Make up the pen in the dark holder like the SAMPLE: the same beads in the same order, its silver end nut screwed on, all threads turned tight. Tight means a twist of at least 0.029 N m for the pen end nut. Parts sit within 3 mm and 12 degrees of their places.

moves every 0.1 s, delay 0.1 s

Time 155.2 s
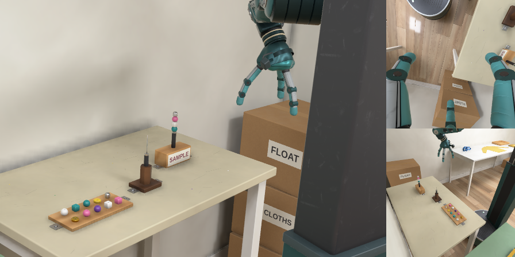C520 R558623657500600500442500582148t500416653i573542653m427542653e546545608

hold
B502500506
B508500521
R499500500 B515501540
R496501501 B519501554
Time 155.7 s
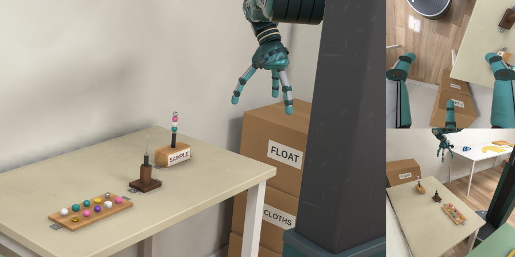C520 R548622659499600500438499578148t500416653i573542653m427542653e539545610

B520501556
B518501549
B513500535
hold
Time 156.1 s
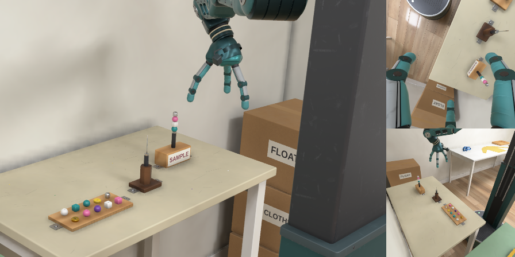C520 R522623662500600500428500569148t500416653i573542653m427542653e522544612

R506498499
hold
hold
hold
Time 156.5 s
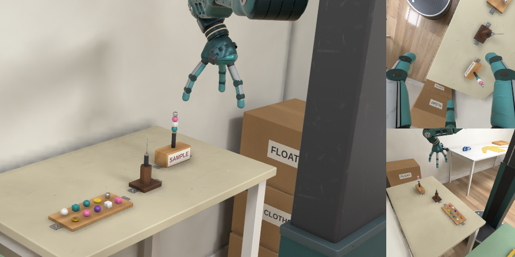C520 R522623662500600500427500568148t500416653i573542653m427542653e519545612

hold
hold
hold
hold
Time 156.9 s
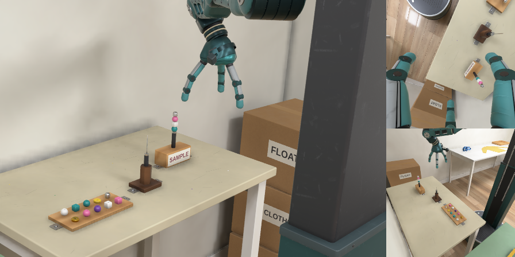C520 R521623662500600500427500568148t500416653i573542653m427542653e519545612

hold
R499500501
R496502506503501501500t500506500i495497500m505497500
R494503512507501502500t500512500i490494500m510494500
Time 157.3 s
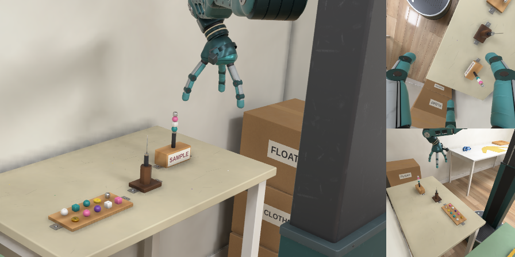C520 R521623663499600502427499569148t500417653i572541653m428541653e519546612

R492503518510502502500i490494500m510494500
R489504520511503503500t500509500i491495500m509495500
R482505514509507504500t500506500i491495500m509495500
R474504509508512504500t500505500i491495500m509495500e492518495
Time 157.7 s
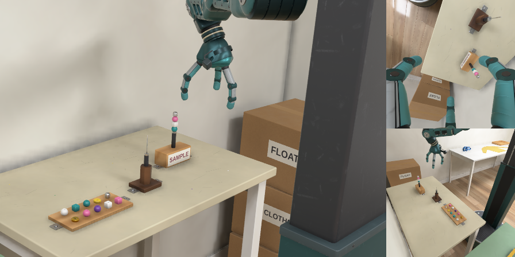C520 R516625671496599516431486571121t500430653i559534653m441534653e518548612

R466504502506516505500t500505500i491495500m509495500e489513496
R461504498505518507500t500507500i491495500m509495500e486504497
R456503494503520508500t500508500i490494500m510495500e484499496
R453504490501521508500t500508500i490494500m510494500
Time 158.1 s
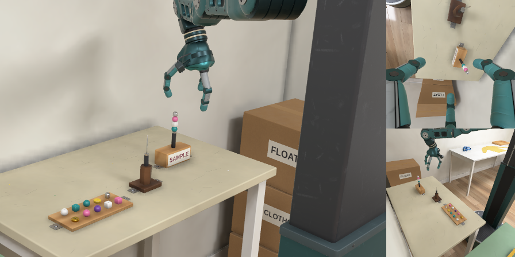C520 R502626671494597524450476583103t500437653i550529653m450529653e514551610

R451503485499522507500t500508500i496498500m504498500
R449503480497523507500t500508500i496498500m504498500
R449505473494523506500t500508500m503499500
R452506467492522504500t500497500
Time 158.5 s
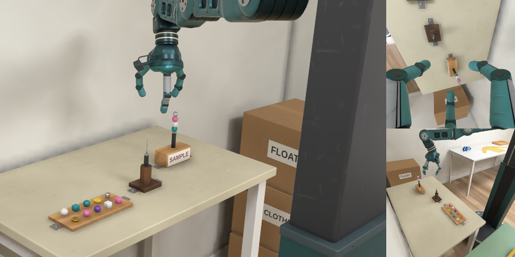C520 R478628663492597523486476596084t500448653i542525653m457525653e504553607

R455507462490520502500t500505499i488493498m512493498e479508490
R459509458488518500500t500502500i499499500m501500500e482516485
R464512455488516499500t500505500e484529483
R468514455489514498500t500503500e487535480
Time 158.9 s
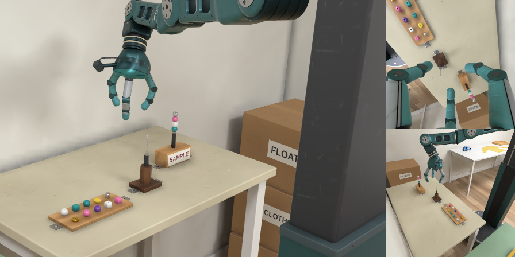C520 R461632646496599509513491599076t500451653i538522653m462522653e495559601

R471519456492514498500t500502500e490542477
R474523458495514498500
R478525460497514499500
R482527462498513500500
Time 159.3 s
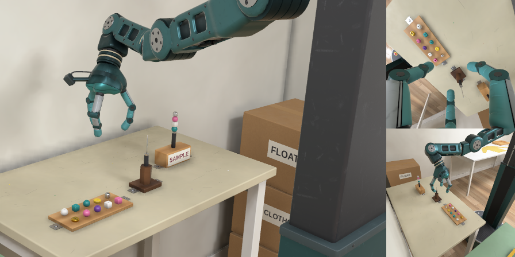C520 R449640628500600501532499595078t500453653i540523653m459523653e492577590

R487528465499512500500
R490527468500511500500
R494524472500509500500
R496521476500508501500
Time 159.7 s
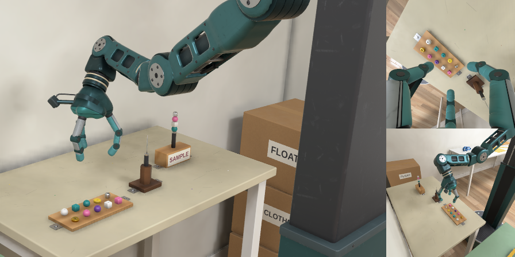C520 R444652615501600500547499588078t500453653i540523653m459523653e494591579

R498515483500506501500
R499510489500504500500
R500504495
hold
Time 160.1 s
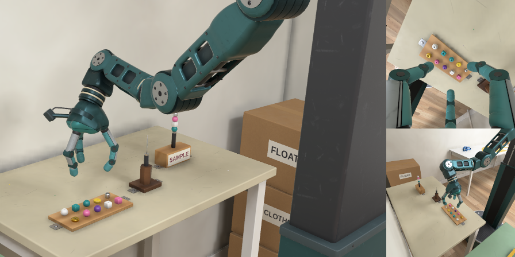C520 R444656609501600500553499585078t500453653i540523653m459523653e495596574

R500500500
hold
R500500500500501500500t500503500i497498500m503498500
R500501500500504500500t500509500i493496500m507496500
R500502500500509500500t500512500i489494500m511494500
R500503500500515500500t500512500i489494500m511494500
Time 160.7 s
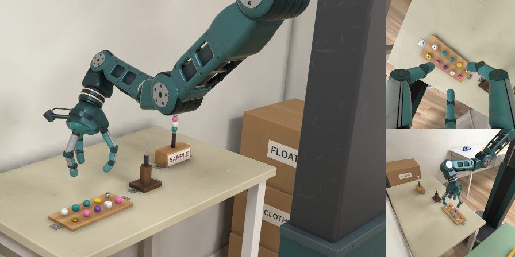C520 R443656609501600500556499583068t500458653i537521653m463521653e496597573

R500505501500520501500t500513500i489494500m511494500
R500506501500522501500t500513500i489493500m511493500
R501507500500523500500t500513500i489493500m511493500
R500508500500523500500t500504499i494496498m506496498
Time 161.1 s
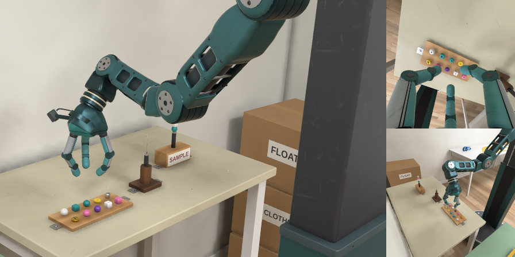C520 R443659610500600500577500564038t500474653i524514653m476514653e500602570

R499510501500522500500t500512495i484491492m516491492
R499511501500522500500t500501499i498499499m502499499
R500511501501522500500t500509497i490494496m510494496
R500511500501522500500t500513494i485492492m515492492
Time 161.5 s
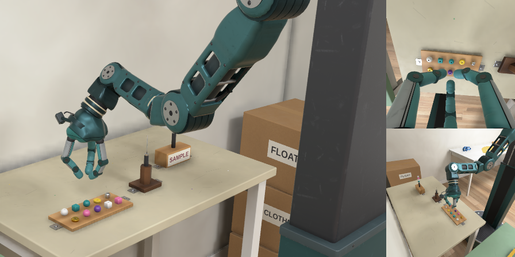C520 R443663610501600499594500535016t500483650i513508649m487508649e503605565

R500511501501522500500t500498501i502501501m498501501
R500511501500522500500t500502500i496498499m504498499
R500511501500522500500t500490505i510506506m490506506
R499510501501522501500
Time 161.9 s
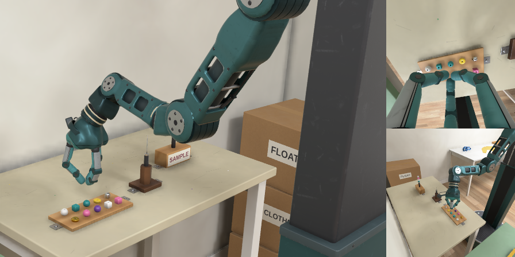C520 R443667610501600499600499504006t500486649i509505648m491505648e505608561

R499510500501522500500t500494503
R500509500500522500500
R500508500500522500500
R500507500501522500500
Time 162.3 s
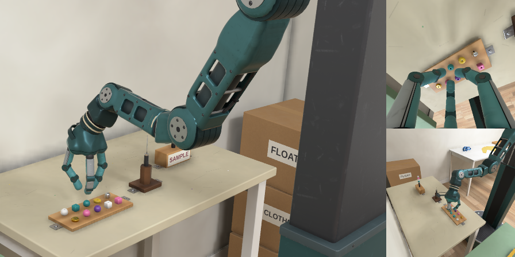C520 R443671611500600499596500472022t500480653i516509652m484509652e506610558

R500505501501521500500
R500503501500518500500
R500502500500513500500
R500502500500507500500
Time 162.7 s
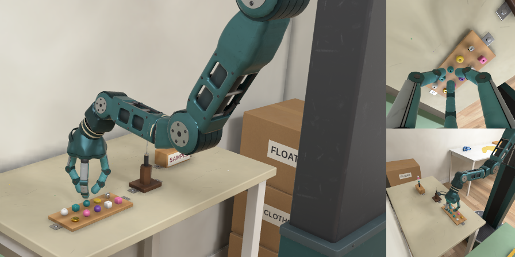C520 R443673611500600499584500446022t500480653i516510652m483510652e505611556

hold
hold
hold
R500503499
R500507499
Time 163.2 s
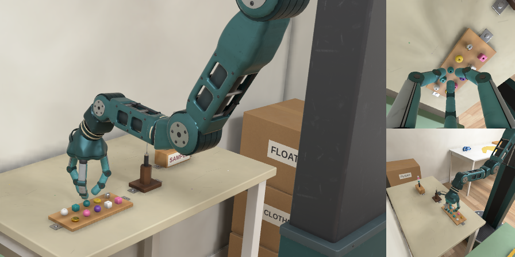C520 R443674611500600500582500443022t500480653i516510652m483510652e505611556

R500510499
R500511500
R500511500
R500510500
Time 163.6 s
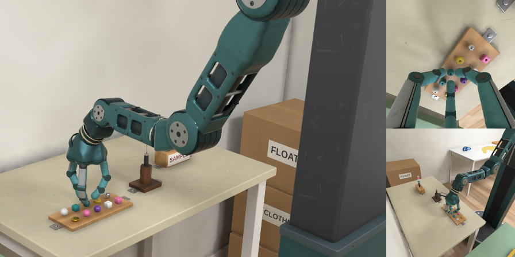C520 R443678611500600499582500443022t500480653i516510652m483510652e505611556

R500507500
R500505500
hold
hold
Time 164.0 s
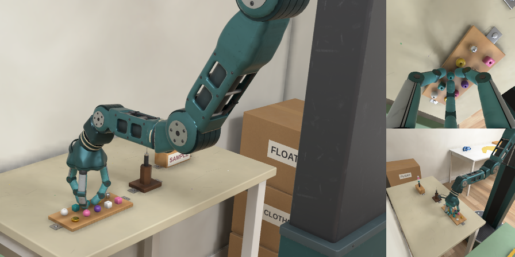C520 R443681611500600499582500443022t500480653i516510652m483510652e505610556

hold
Rt500506500i496498500m504498500
hold
Rt500506500i496497500m504497500
Ri495497500m505497500
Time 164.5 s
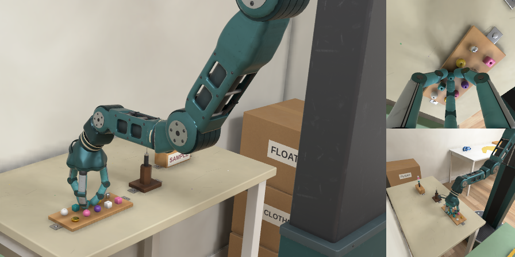C520 R443681611500600500582500443016t500485653i514508653m486508653e505610556

Rt500504498i496498498m504498498
Rt500507496i492495495m508495495
Rt500509495i489493493m511493493
hold
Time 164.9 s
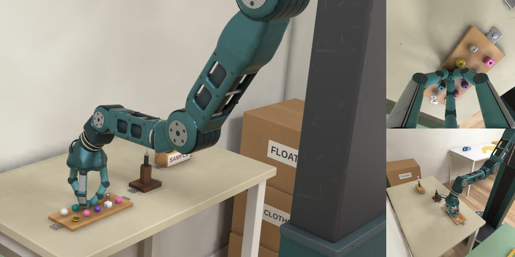C520 R443681611500600500582500443013t500486652i513507652m487507652e505610556

R500499500
R500497500
R500493500
R501489501
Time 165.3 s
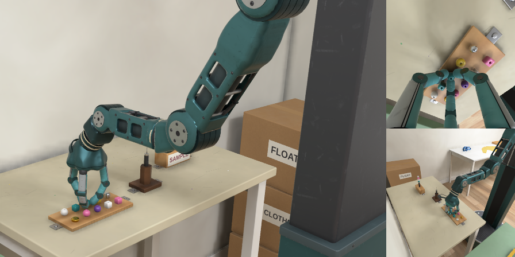C520 R443680611500600500582500443013t500486652i513507652m487507652e505611556

R502482503500498500500
R504473505500495500500
R508466510500491500500
R513462515500488500500
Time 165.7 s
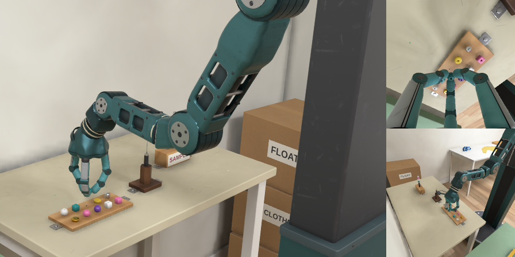C520 R445669613500600500586500449013t500486652i513507652m487507652e507611557

R516461520500486500500
R519464524500485499500
R521468528499485499500
R523471530499485500500
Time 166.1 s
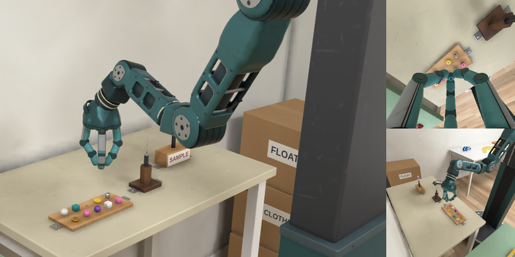C520 R453654622500600500595500468013t500486652i513507652m487507652e508608564

R525475532500485500500
R527479532500485500500
R528482534499485500500
R529485535499485500500
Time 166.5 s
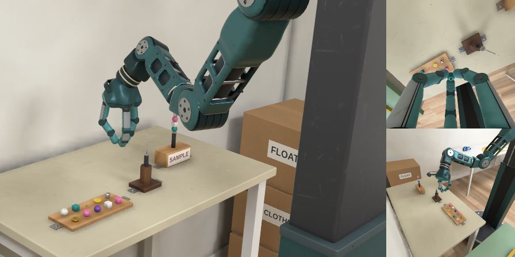C520 R463646634500600500599500487013t500486652i513507652m487507652e510604573

R527489534500485499500
R525494531500486499500
R520497525500487500500
R514499517500490500500
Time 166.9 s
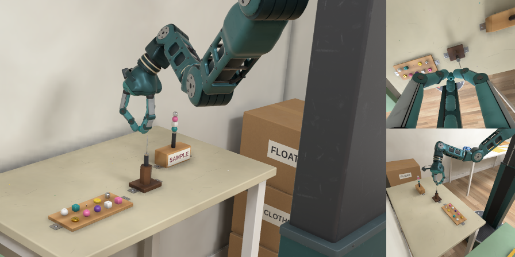C520 R475642648500600500599500510013t500486652i513507652m487507652e514593588

R508499510500493500500
hold
hold
hold
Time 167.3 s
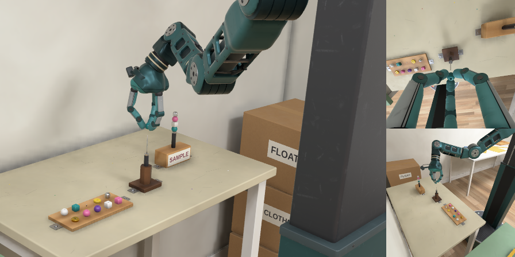C520 R477642651500600500599500516013t500486652i513507652m487507652e514590591

R500501500
R500504501
R500506501
R500506500
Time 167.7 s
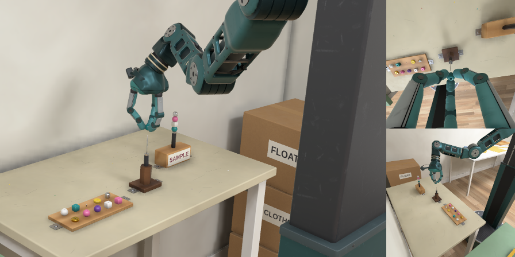C520 R477643651500600499599500516013t500486652i513507652m487507652e514590591

R499505500
R499505500
R500505500
R500506500
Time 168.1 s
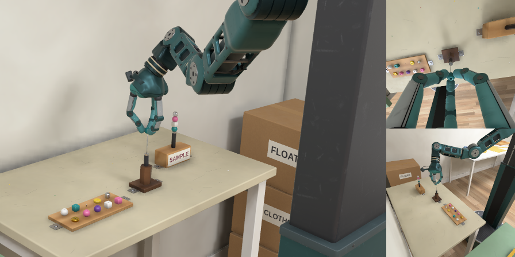C520 R477645651500600499599500516013t500486652i513507652m487507652e514590591

R500506500
R500505500
R500505500
R500505500
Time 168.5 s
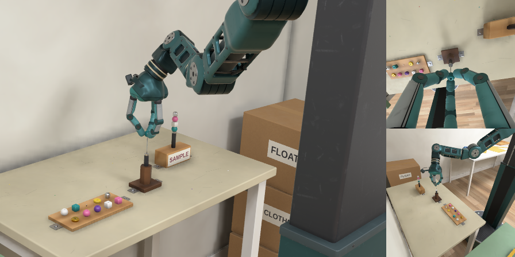C520 R477648651500600500599500516013t500486652i513507652m487507652e514590591

R500505500
R500505500
R500506500
R500506500
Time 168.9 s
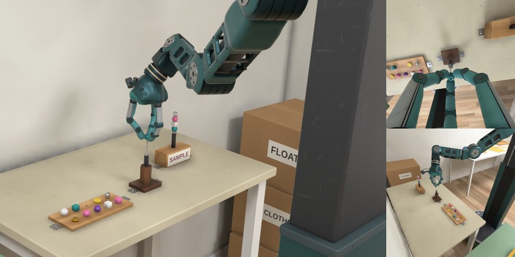C520 R477650651500600500599500516013t500486652i513507652m487507652e514590591

R500505500
R500505500
R500505500
R500505500
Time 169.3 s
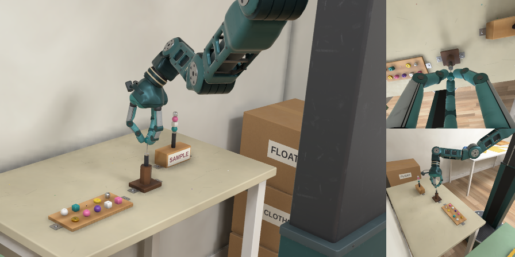C520 R477652651500600500599500516013t500486652i513507652m487507652e514590591

R500505500
R500506500
R500506499
R500505500
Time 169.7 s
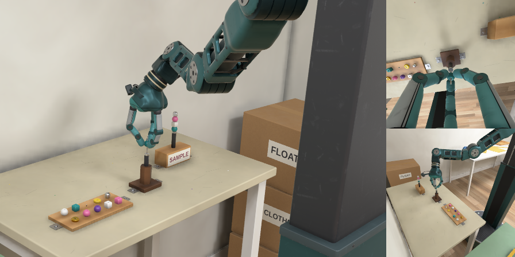C520 R477655651500600500599500516013t500486652i513507652m487507652e514589591

R500505500
R500505500
R500506500
R500506500
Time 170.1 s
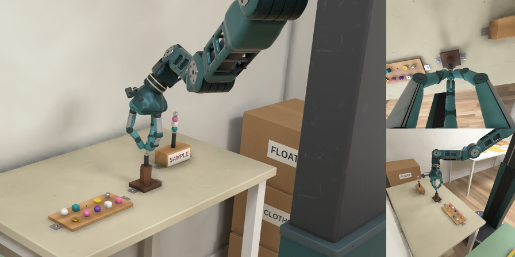C520 R477656651500600500599500516013t500486652i513507652m487507652e514589592

R500505500
R500505499
R500504500
R500502500
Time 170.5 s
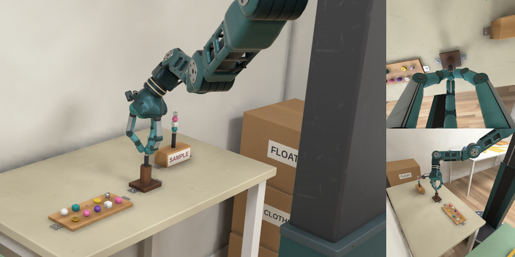C520 R477659651500600499599500516013t500486652i513507652m487507652e514589592

hold
hold
Rt500503498i494497497m506497497
Rt500501500i499500500m501500500
Rt500499500i501500500m499500500
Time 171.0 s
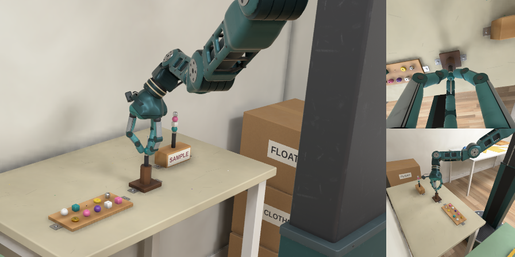C520 R477659651500600500599500516014t500485652i513508653m487508652e514588592

R500499500t500499500i501501500m499501500
R500498500t500498500i502501500m498501500
R500495500t500497500i502501500m498501500
R500491500i503501500m497502500
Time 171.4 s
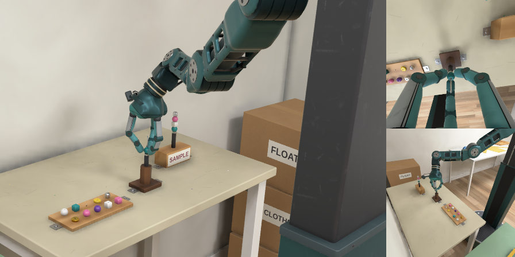C520 R477658651500600500599500516018t500483653i515509653m485509653e514589592

R500487500t500497500m498501500
R500482499500499500500
R500478499500498500500
R498475498500497500500
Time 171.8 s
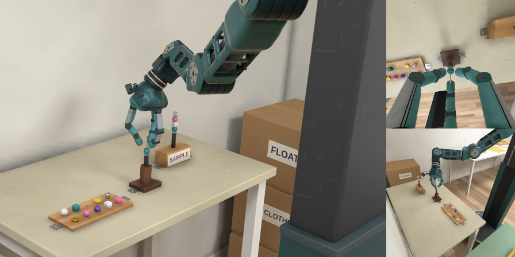C520 R477651651500600500598500518023t500480653i517510653m483510653e514590591

R496475494500496500500
R492481485500496500500
R488491475500496500500
R484502466500496500500
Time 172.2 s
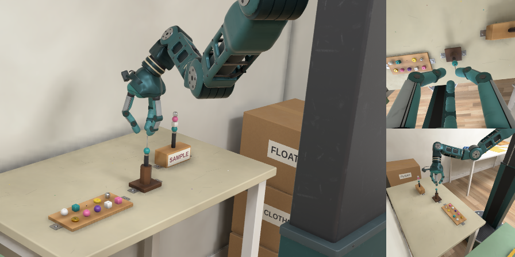C520 R474643645500600500597500523023t500480653i517510653m483510653e513594587

R481509461499496500500
R481517460499496499500
R482522463500496500500
R484527466500496500500
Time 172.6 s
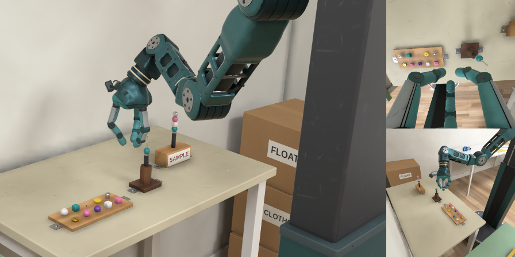C520 R466649629500600500596500529023t500480653i517510653m483510653e511603576

R485531468500496500500
R486534471499496500500
R487536473499496500500
R489534478500495500500
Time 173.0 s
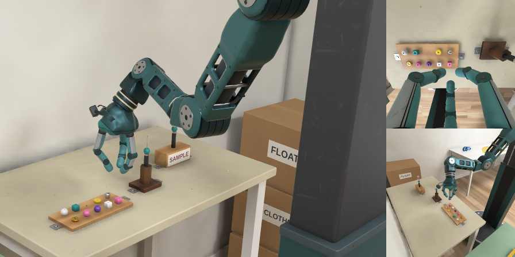C520 R460661618501600500594500534023t500480653i517510653m483510653e511607569

R491531482500496501500
R494523488500497501500
R497515492500498500500
R498507496
